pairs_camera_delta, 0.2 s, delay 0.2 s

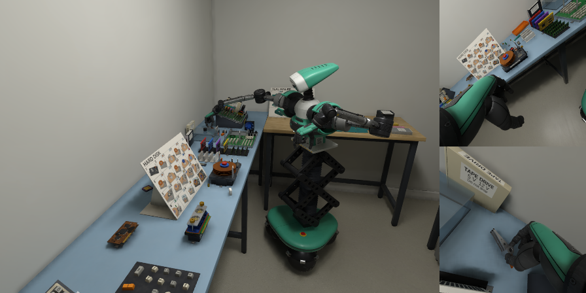R -89 -177 2419, 2 93 37, -92 -13 38, 8, tips 15 30 124, 16 61 125, 6 44 74, -10 40 65, -22 39 59. L 426 0 1439, 3 93 37, 97 6 -22, 39, tips 15 -10 124, 15 -83 126, 6 -44 74, -10 -40 66, -21 -39 59. Base. Camera 762, -2 -93 -37

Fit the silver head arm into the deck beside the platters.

R: position x=+0 y=-12 z=-7 rotation rx=+0.0 ry=+0.2 rz=+0.1 grip=-8 thumb thumb_x=+1 thumb_y=+12 thumb_z=-3 index index_x=+2 index_y=-11 index_z=-4 middle middle_x=+0 middle_y=+0 middle_z=-5 ring ring_x=+0 ring_y=+0 ring_z=-5 little little_x=+1 little_y=+1 little_z=-4 | L: position x=+0 y=+0 z=+0 grip=-1 thumb thumb_x=+0 thumb_y=+0 thumb_z=+0 index index_x=+0 index_y=-1 index_z=+0 middle middle_x=+0 middle_y=+0 middle_z=-1 ring ring_x=+0 ring_y=+0 ring_z=-1 little little_x=+0 little_y=+0 little_z=-1 | base forward=+0 left=+0 turn_left=+0.0
